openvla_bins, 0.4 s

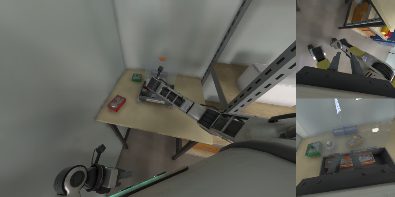R 58 -117 692, 12 -23 97, 99 13 -10, 32. L -95 318 417, 56 46 69, 83 -26 -50, 32. Base. Head -18 50. Camera 1340, 0 -64 -77

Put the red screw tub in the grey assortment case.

84 143 95 128 128 128 74 128 128 128 128 128 128 75 128 128 128 128 128
